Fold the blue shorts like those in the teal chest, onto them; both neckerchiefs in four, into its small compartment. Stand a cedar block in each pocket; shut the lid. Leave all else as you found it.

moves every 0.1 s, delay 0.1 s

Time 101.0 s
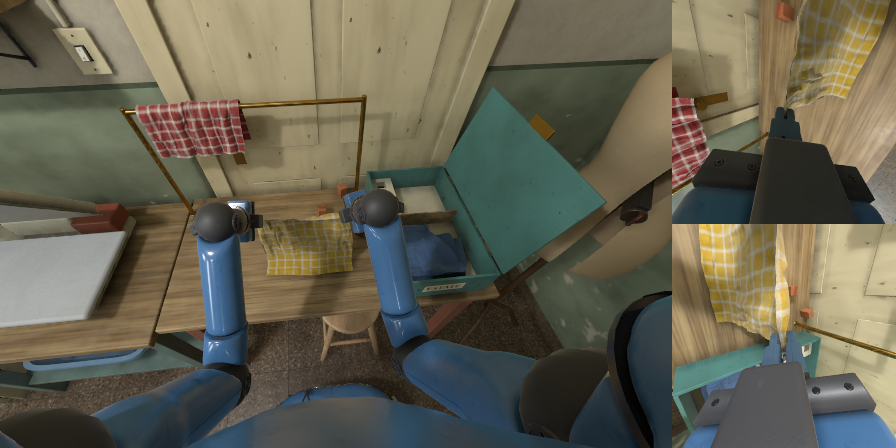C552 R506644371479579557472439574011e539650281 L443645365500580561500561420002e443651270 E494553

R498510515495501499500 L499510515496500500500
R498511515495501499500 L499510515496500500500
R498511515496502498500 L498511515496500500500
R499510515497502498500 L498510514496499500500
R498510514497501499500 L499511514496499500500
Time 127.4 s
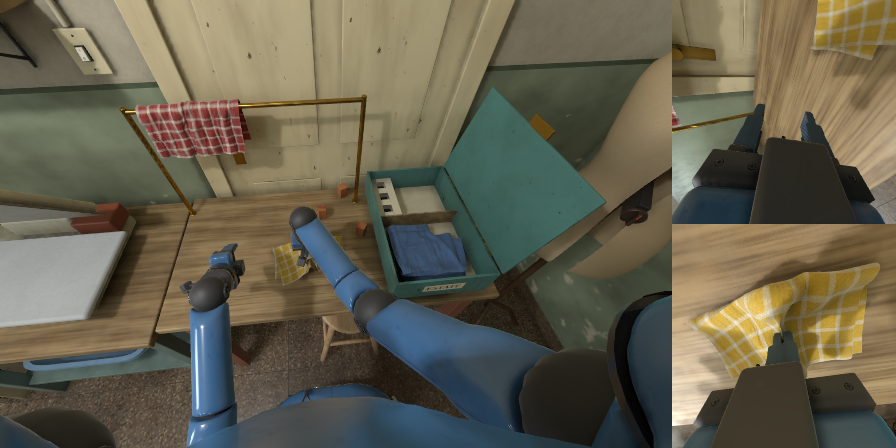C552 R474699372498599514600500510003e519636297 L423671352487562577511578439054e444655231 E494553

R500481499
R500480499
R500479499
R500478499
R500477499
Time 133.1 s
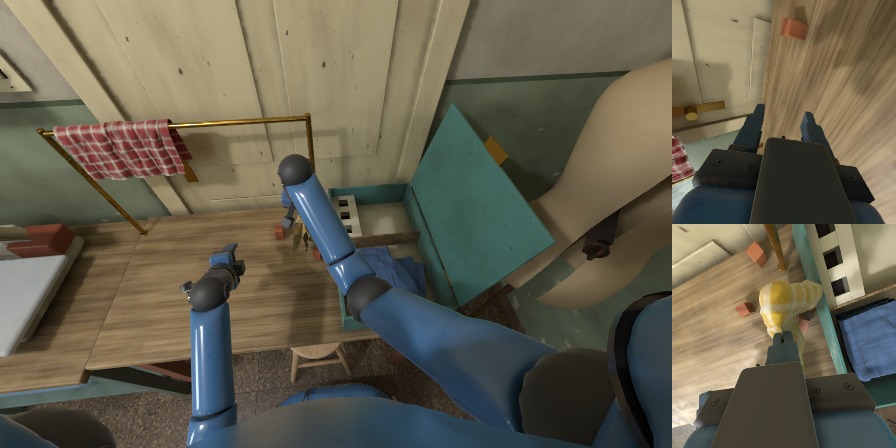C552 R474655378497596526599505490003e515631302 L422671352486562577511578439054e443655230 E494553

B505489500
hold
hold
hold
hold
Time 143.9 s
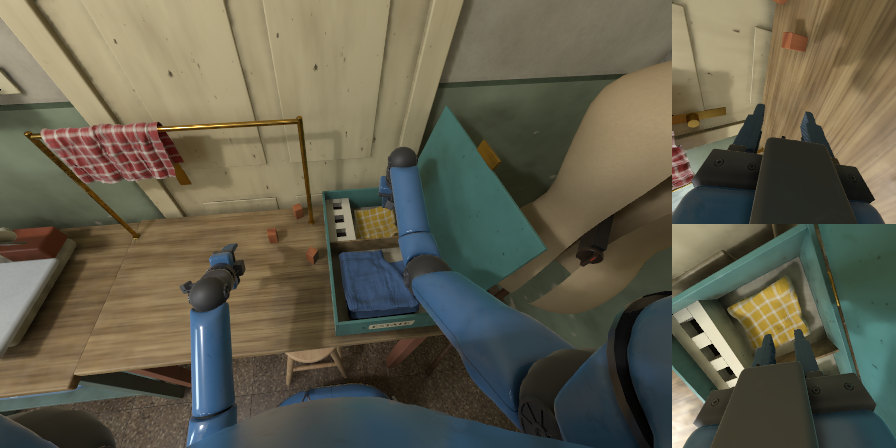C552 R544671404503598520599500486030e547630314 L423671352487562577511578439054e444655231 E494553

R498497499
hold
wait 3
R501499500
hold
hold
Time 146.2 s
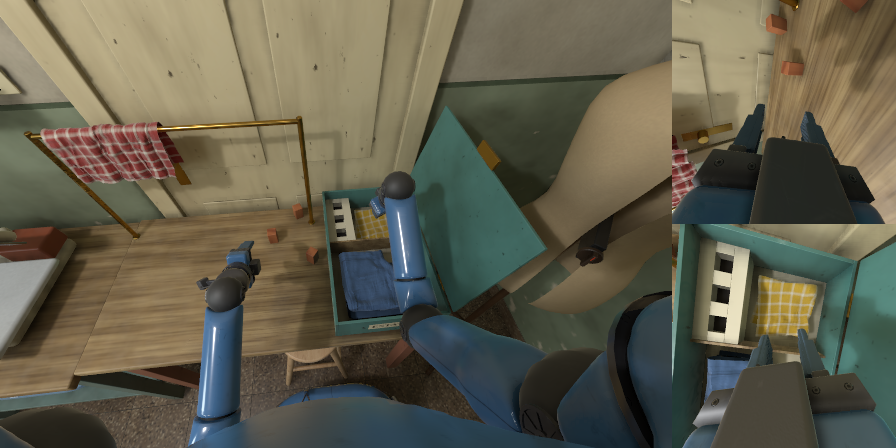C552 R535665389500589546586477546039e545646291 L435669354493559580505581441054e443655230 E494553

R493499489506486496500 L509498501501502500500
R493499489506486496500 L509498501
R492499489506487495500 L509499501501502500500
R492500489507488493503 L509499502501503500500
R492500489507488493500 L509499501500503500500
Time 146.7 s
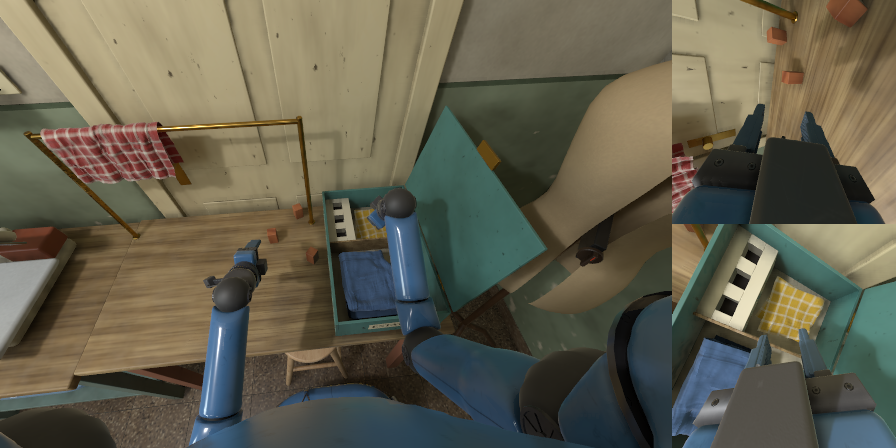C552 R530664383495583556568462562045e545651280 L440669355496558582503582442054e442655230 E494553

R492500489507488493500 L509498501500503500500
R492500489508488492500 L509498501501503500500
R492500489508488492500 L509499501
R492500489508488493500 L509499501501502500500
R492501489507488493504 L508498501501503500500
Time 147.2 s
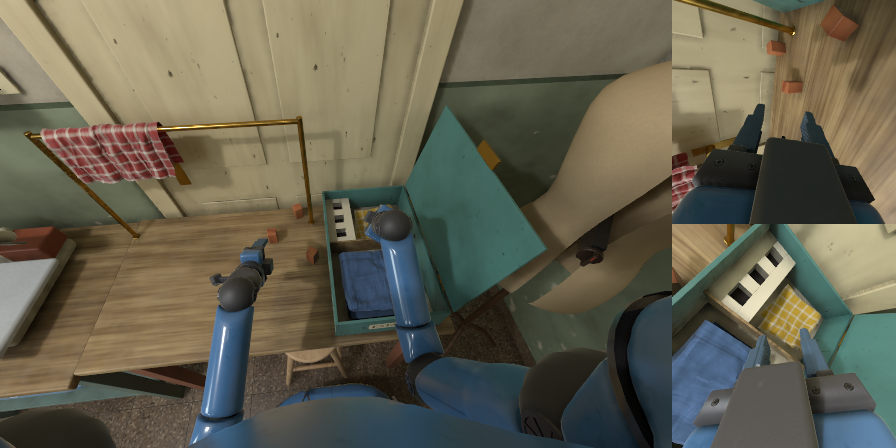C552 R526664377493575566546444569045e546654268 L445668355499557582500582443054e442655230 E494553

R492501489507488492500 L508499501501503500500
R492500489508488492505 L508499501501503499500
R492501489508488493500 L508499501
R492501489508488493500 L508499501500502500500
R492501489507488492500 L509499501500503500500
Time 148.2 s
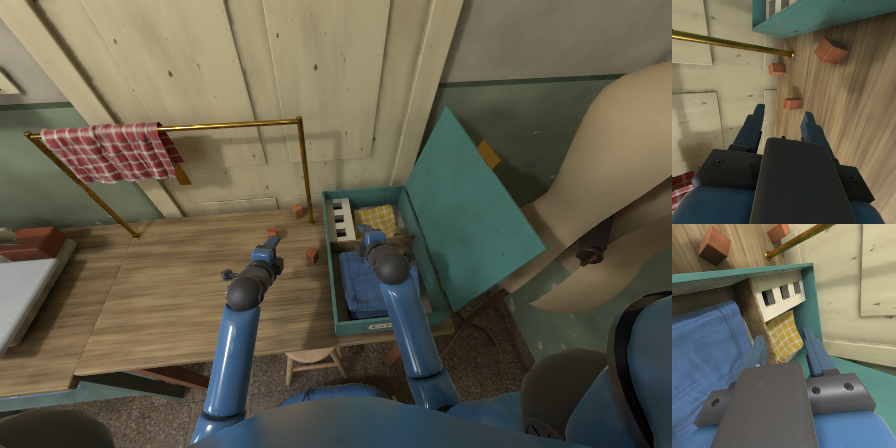C552 R517666365479558579495419558054e552655246 L454667357508555583495584446054e442655231 E494553

R493502492506490494500 L506499501500502500500
R495502494504493496500 L504499500500502500500
R497501496502497498500 L502499500
hold
R500500500
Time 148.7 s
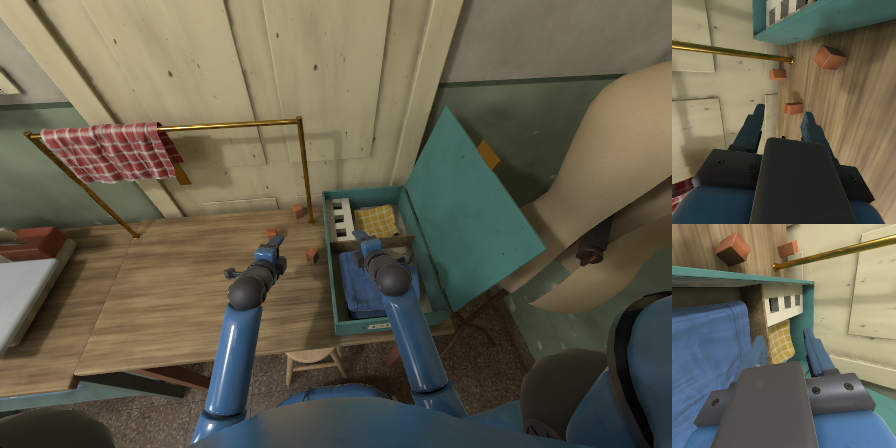C552 R514667362474554580484416551054e553655241 L456667357510554583494584446054e442655231 E494553

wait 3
B500501500
B500505500
L500500500 B500512500
B500518500
B500524500
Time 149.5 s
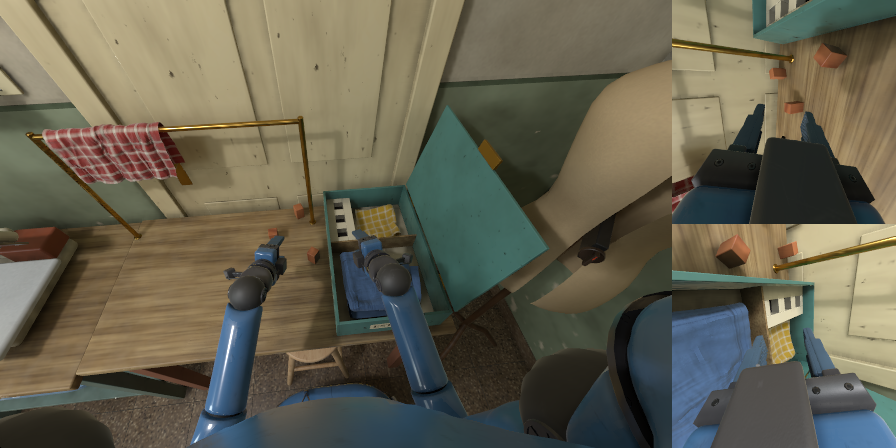C552 R514667362474554580484416552054e550655241 L456667357510554583493584446054e439655231 E494553

B500530500
B499536500
B499540500
B499543500
B500547500
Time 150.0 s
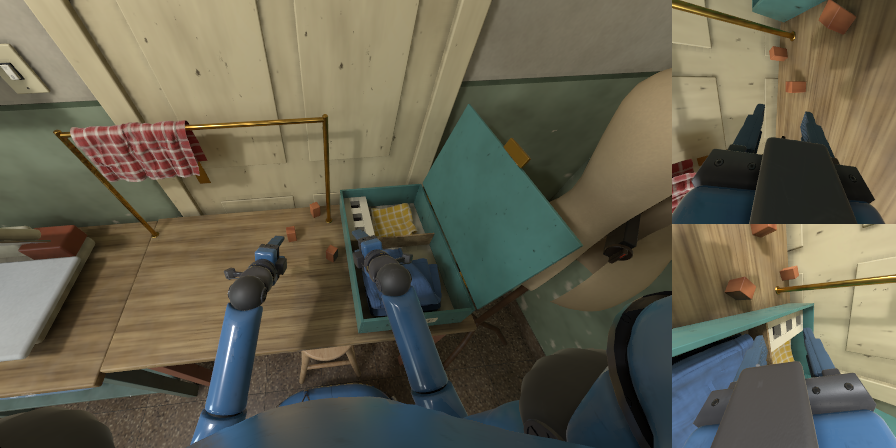C552 R514667362474554580484416552054e550655241 L456667357510554583494584446054e439655231 E494553

B500551500
B500555500
B499557500
B499559500
B499559501
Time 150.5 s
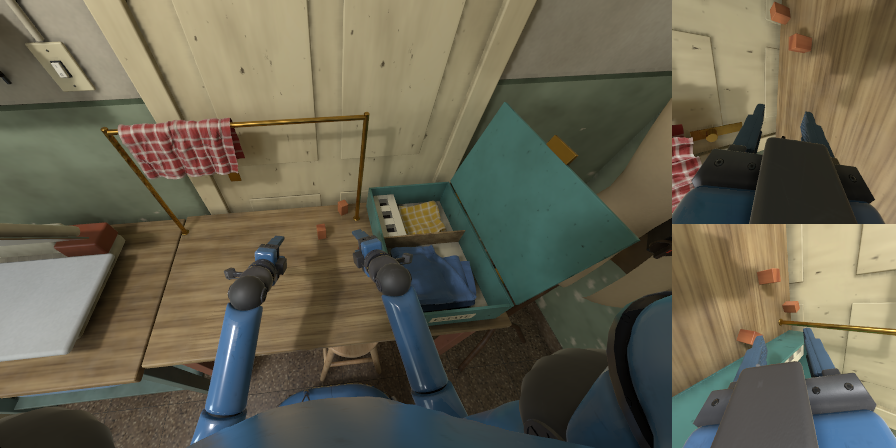C552 R514667362474554580484416552054e550655241 L456667357510554583494584446054e438655230 E494553

B499560501
B499560500
B499559500
B500558500
B500556500
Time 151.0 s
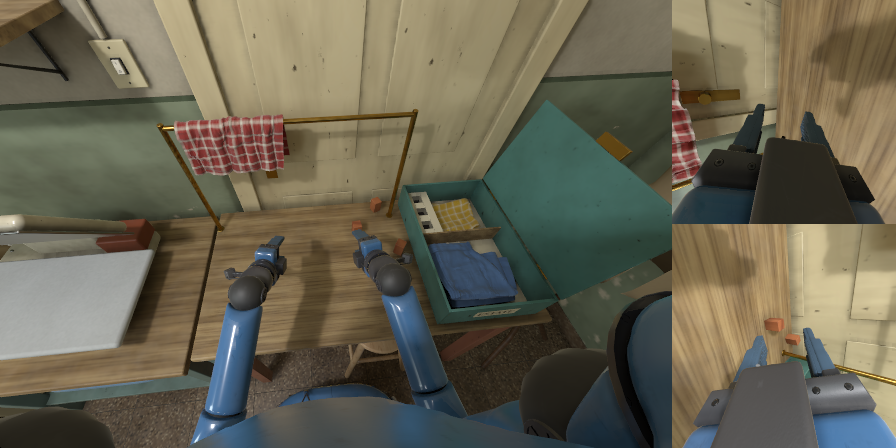C552 R514667362474554580484416552054e550655241 L456667357510554583494584446054e438655231 E494553

B499553500
B499549500
B500546500
B500542500
B499537500
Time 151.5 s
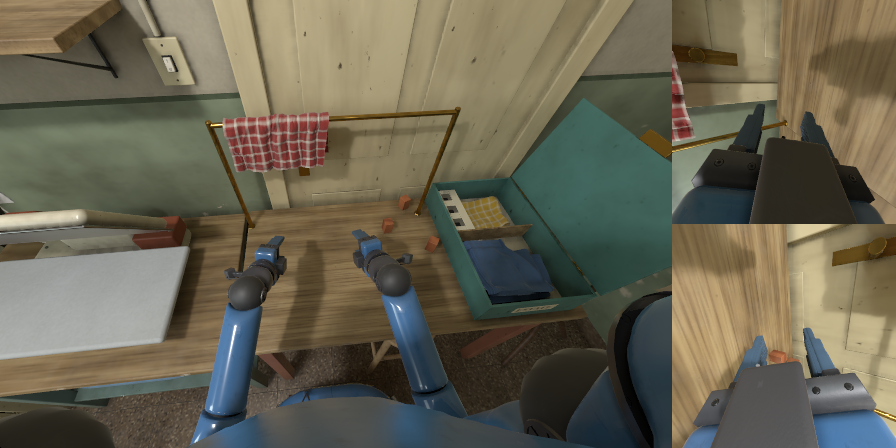C552 R514667362474554580484416552054e551655241 L456667357510554583494584446054e440655231 E494553

B499532500
B500527500
B500521500
B500515500
B500509500
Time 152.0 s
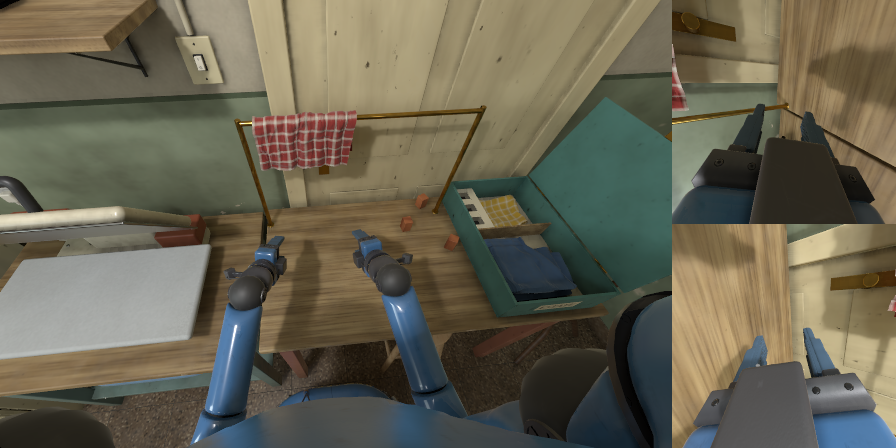C552 R515667362474554580484416552054e553655241 L457667357510554583494584446054e442655231 E494553

hold
hold
hold
R499497504503500501500 L500497504503500500500
R497494508507500502500 L497494508507499499500
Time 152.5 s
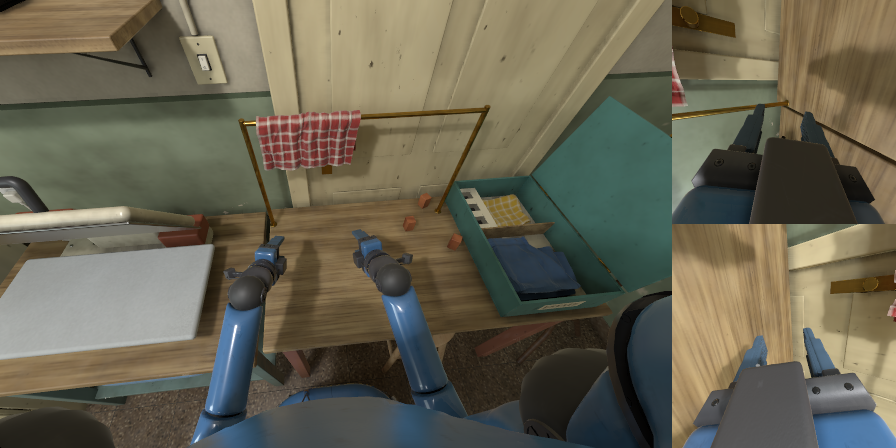C552 R514667362474553580484416551054e552655241 L456667357510554584494584447054e441655231 E494553

R495491512511500503500 L494491512512499499500
R494489515514500504500 L494489515515499499500
R495487517516500505500 L495487516516499498500
R496487517516500506503 L496487516516499499503
R496487516515501505500 L497487515516499499500
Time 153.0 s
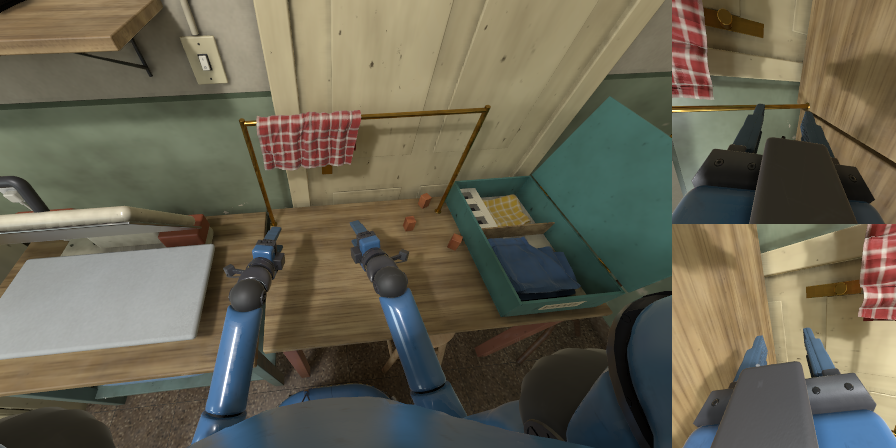C552 R512661370471531591491405529054e553655242 L454661365510531595497595469054e442655231 E494553

R497487515515501505500 L497487515517499498500
R497487514516500505500 L497486514517498498500
R498487514516500505504 L497486513516499499500
R499487513516500505500 L499487513516499499500
R499487513515501505500 L498487513516499499500
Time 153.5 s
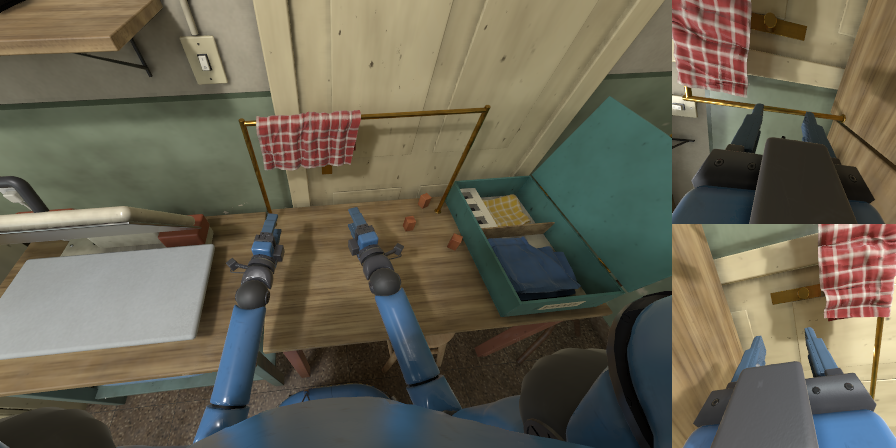C552 R510654379470500595500400500058e551655247 L452654373508500600500600500057e442655235 E494553

R499487513515501505500 L499487513516500499500
R499486512516501504500 L499487512517500499503
R499486512516501504503 L499486512517500499500
R499487512515500505500 L498486512516499499504
R499487512515500505500 L499487512516499499500
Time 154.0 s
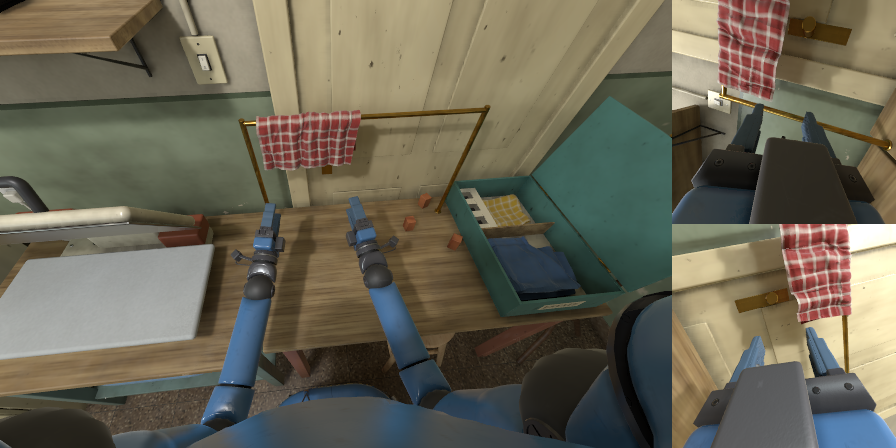C552 R510647386473469591509405471061e548655257 L452646380507469595502595531057e443655246 E494553

R499487512516501505500 L499487512516500499500
R499487513516501505500 L499487513516500499500
R499487513515500504500 L499488513516500499500
R499487513515500504500 L499488513516500499500
R499488513515501505500 L499488513516499499500
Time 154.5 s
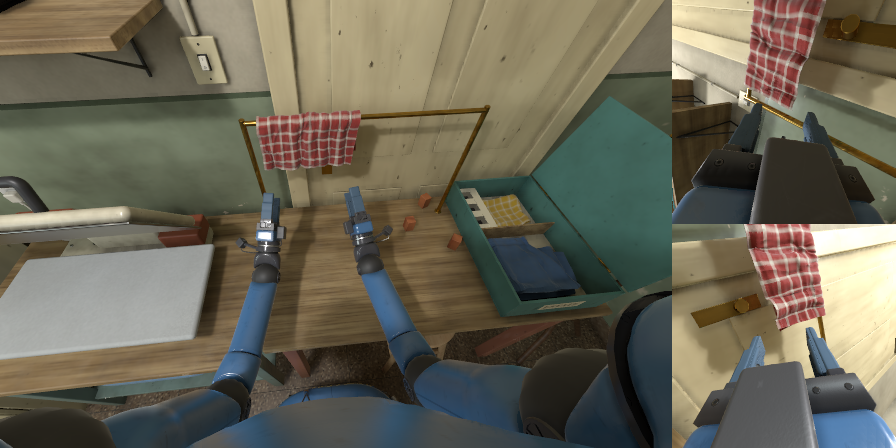C552 R509640393477442578516419444061e543652275 L451640387505442581504581558061e444652264 E494553

R499491510513501504500 L499490510513499499500
R499493507509500502500 L499492507509500500500
R499495503504500501500
L500498500501500500500
hold
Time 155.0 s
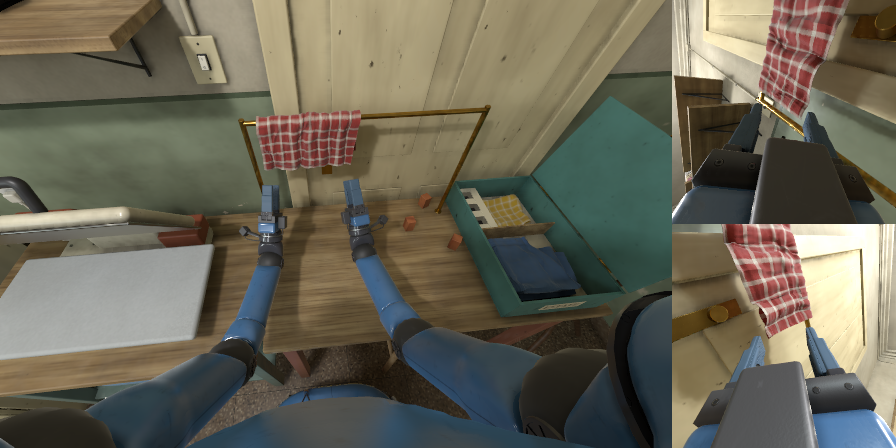C552 R509636396481428567520430431061e540648285 L451636391504429570504570571061e444648275 E494553

hold
hold
hold
R500501501
R499501500 L500500500
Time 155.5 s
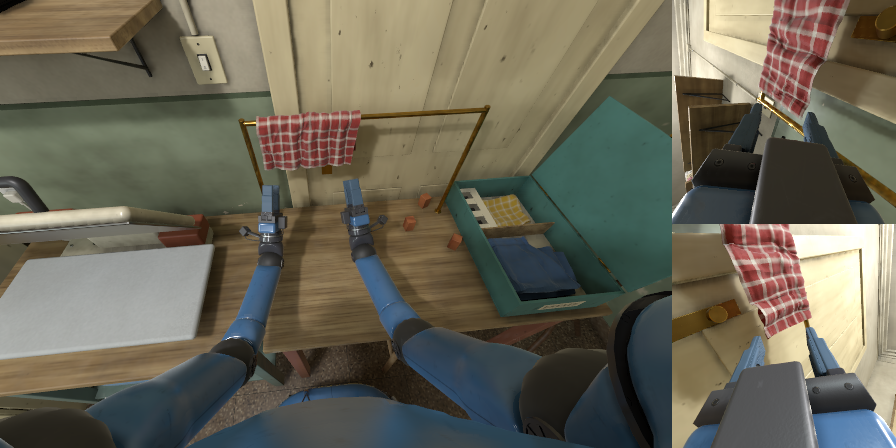C552 R509636397481429567519430431061e540648286 L451636391504429570504570571061e444648276 E494553

hold
hold
hold
R499499505501500500500 L499499505501500500500
R498498510 L497498510
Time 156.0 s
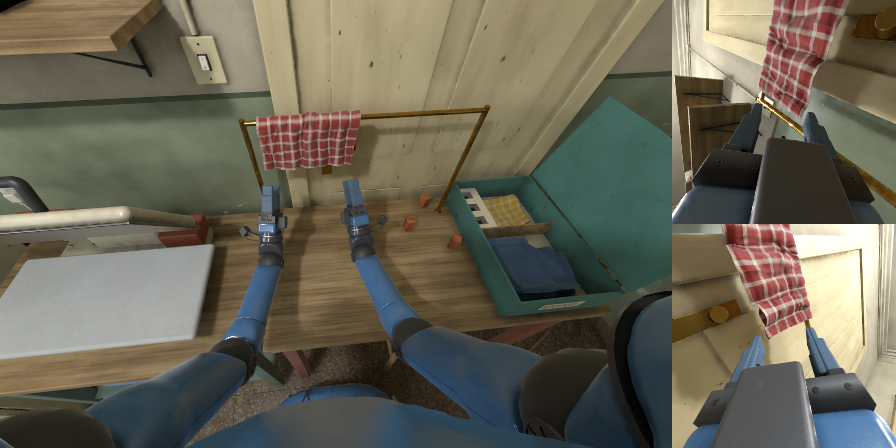C552 R508636398481428567519431431061e539647288 L451636392504428569504569572061e444648278 E494553

R497497515501500500500 L496498515501499500500
R496497517501500500500 L496498517501499499500
R496496516502500501500 L497497518501499499500
R498496514 L498496516501499500500
R499495512501500500500 L498495515501500500500
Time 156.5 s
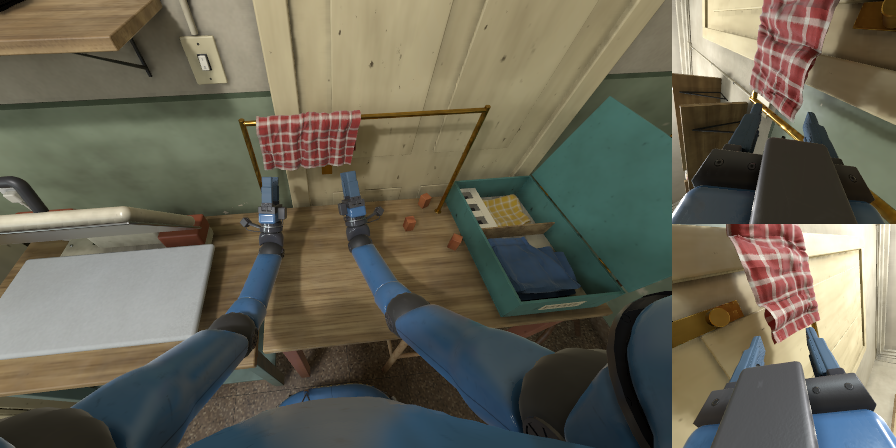C552 R506635406482426565520433429061e536640300 L449635401502427568503568573061e445641290 E494553

R499494511 L498495514501500500500
R499494508501500500500 L499494511501500500500
R500493505 L500493507501500500500
R500491503 L500492504
R500491501 L500491502
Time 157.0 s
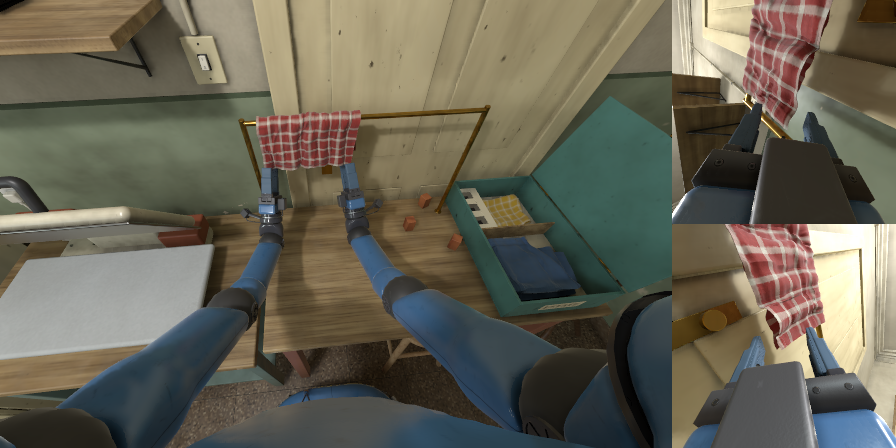C552 R506631410482425564520433428061e535636304 L448631406502425566503567575061e445635298 E494553

R500492500 L500491500
R500494500 L500493499
R500496500
hold
hold
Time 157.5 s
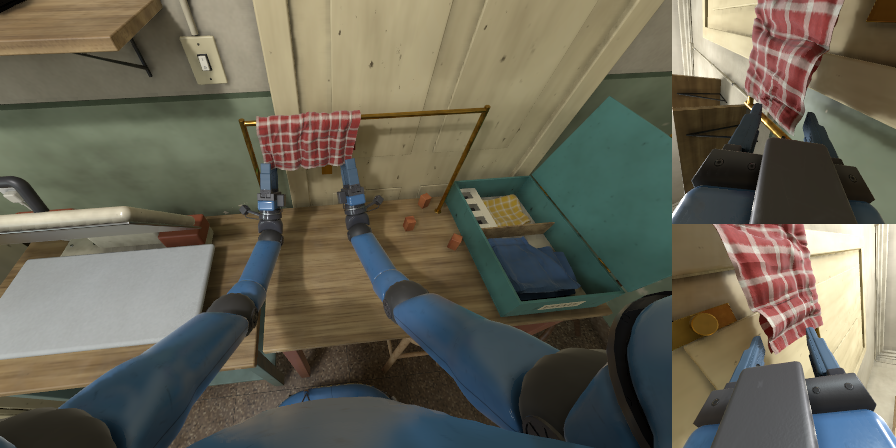C552 R506628410482425564520433428061e536638303 L448629406502425567503567575061e444637296 E494553

hold
L500499500
hold
R500500499
R500499499
R500499499
hold
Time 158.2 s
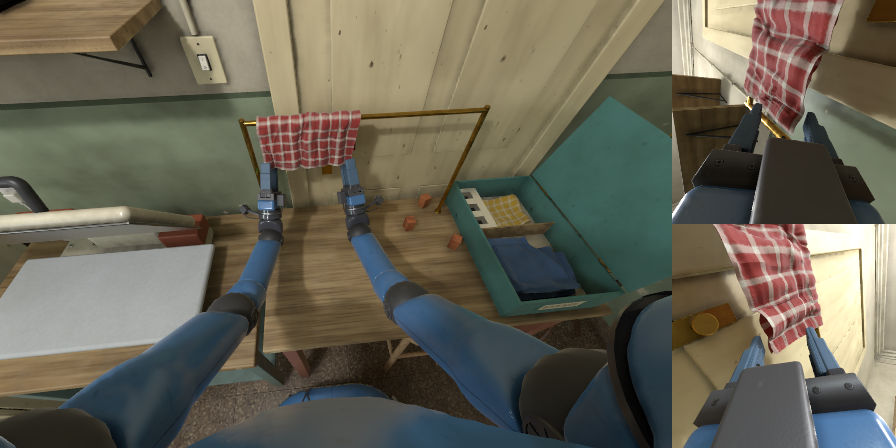C552 R506628410482425564520433428061e536638302 L448629406502425566503567575061e444637296 E494553

hold
hold
R500499500500501500460 L500500500500500500460
R500500500500501500460 L500500500500500500460
R500500499500500500460 L500499499500500500460
hold
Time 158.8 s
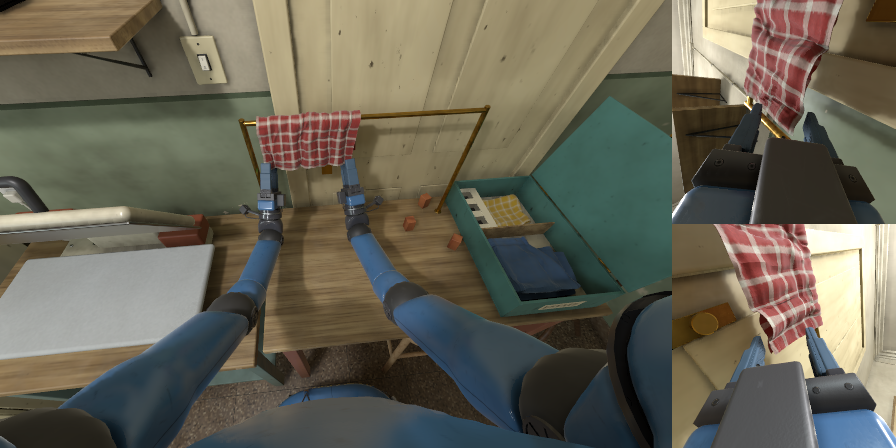C552 R506628410482425564519433428045e536638302 L448629406502425567503567575060e444637296 E494553

R500499500500500500460
R500499500500500500469 L500500500500500500460
L500500500500500500469
hold
hold
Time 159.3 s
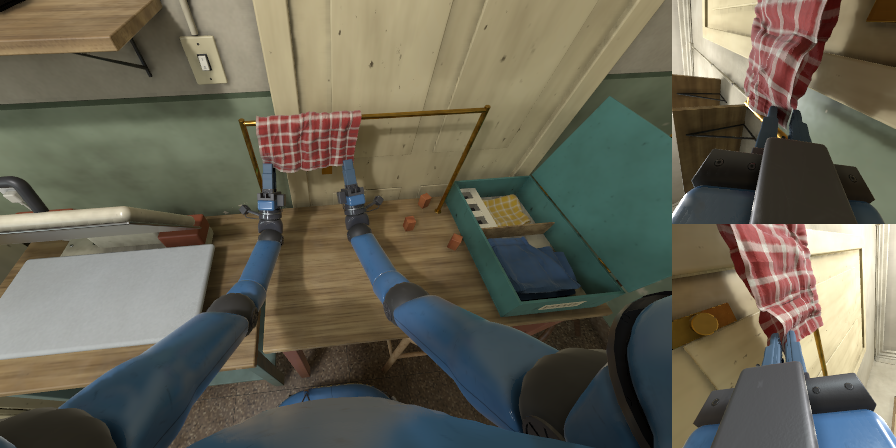C552 R506628410482426564520433428002e536638302 L448629406502425567503567575005e444637296 E494553

hold
hold
hold
hold
hold
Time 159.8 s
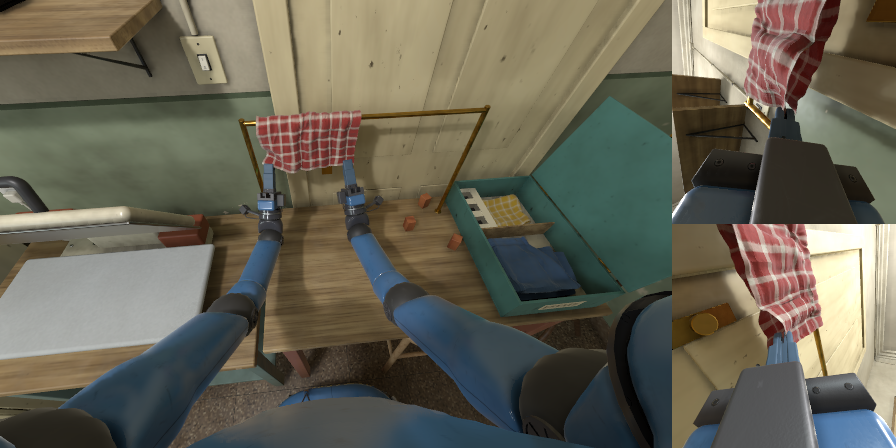C552 R506628410482426564520433428002e536638302 L448629406502425567503567575002e444637296 E494553

hold
hold
hold
L500499499
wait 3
L500500500500500500540
L500500500500500500540
L500499500500500500540
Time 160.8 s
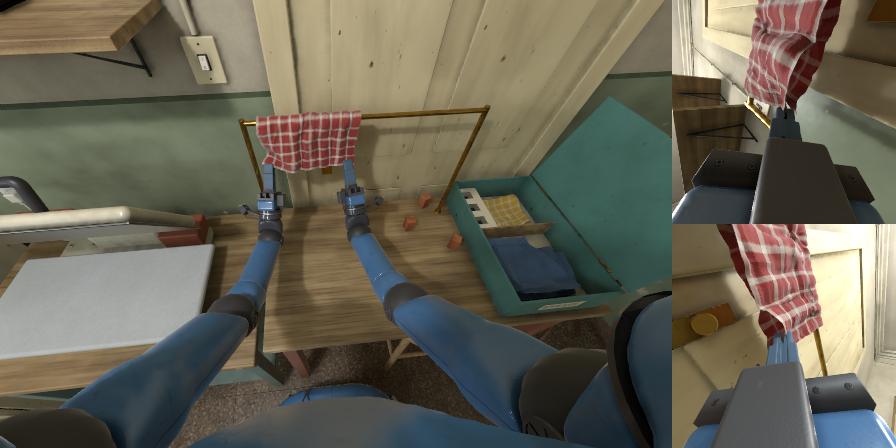C552 R506628410482426564520433428002e536638302 L448629406502425567503567575002e444637295 E494553

L500499500500500500540
L500500499500500500540
L500500499500500500538
hold
hold
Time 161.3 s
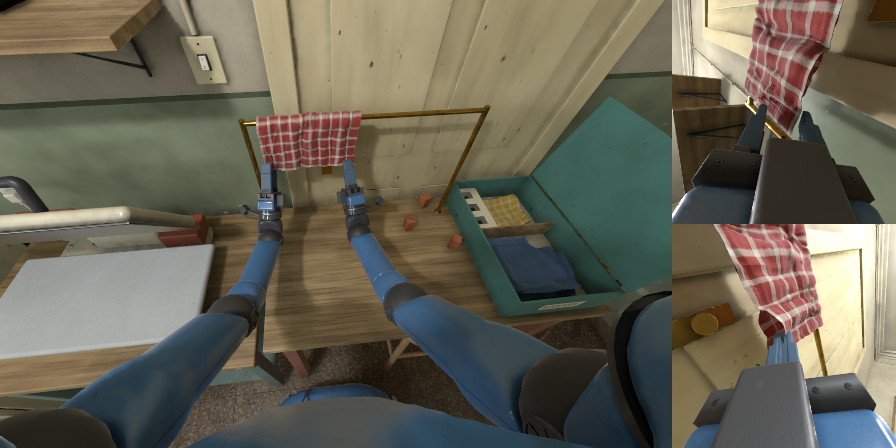C552 R506628410482426564520433428002e536638302 L448628406502425567503567575057e444637295 E494553

hold
hold
hold
hold
hold
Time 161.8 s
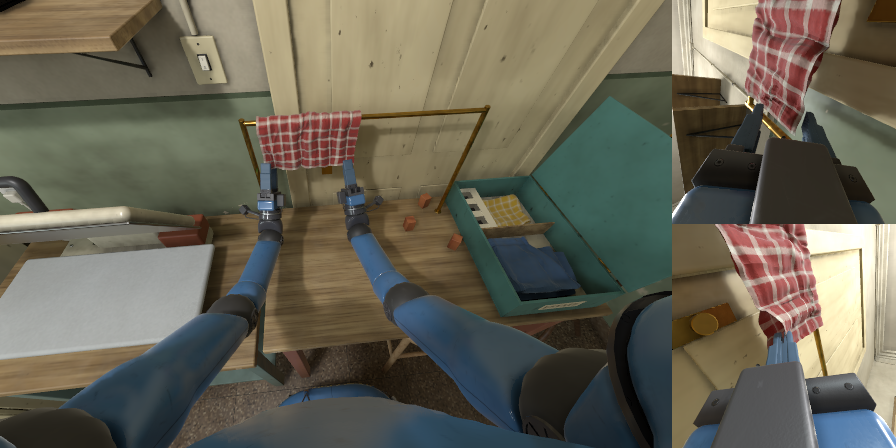C552 R506628410482426564520433428002e536638302 L448629406502425567503567575057e444637295 E494553

hold
hold
hold
L500499501
L500498502
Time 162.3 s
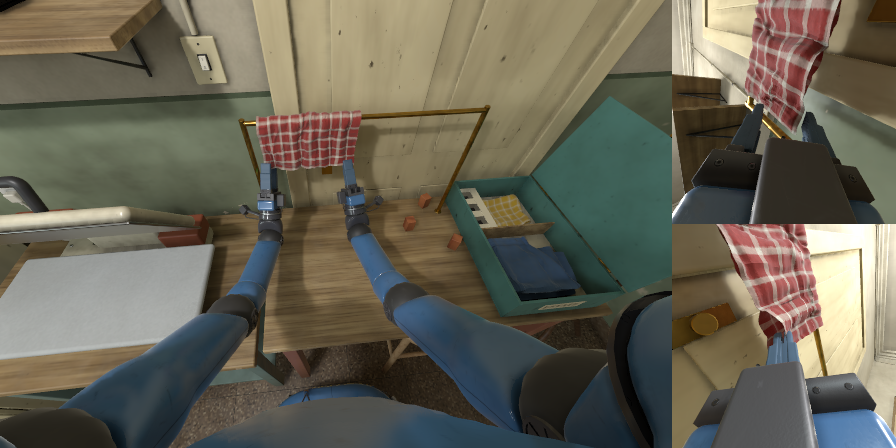C552 R506628410482426564520433428002e536638302 L448628406502425567503567574057e444637295 E494553

L500496503
L500495504
L500496503
L500498502
L500499501
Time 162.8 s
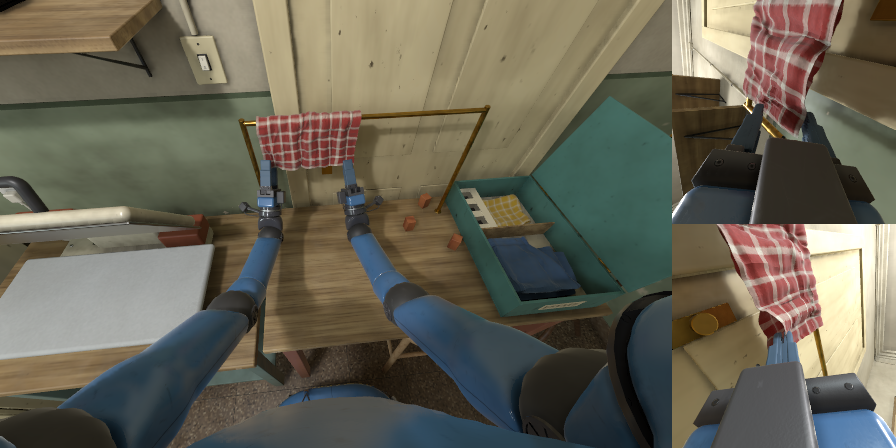C552 R506628410482426564520433428002e536638302 L448627408502425567503567575057e444636297 E494553

hold
hold
L500499500500500500464
hold
hold
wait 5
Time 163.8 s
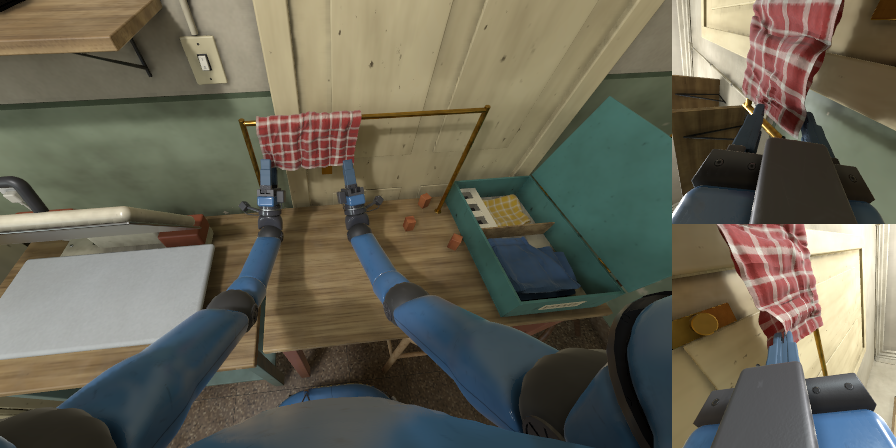C552 R506628410482426564520433428002e536638302 L448627408502425567503567575040e444636297 E494553

hold
hold
hold
hold
hold
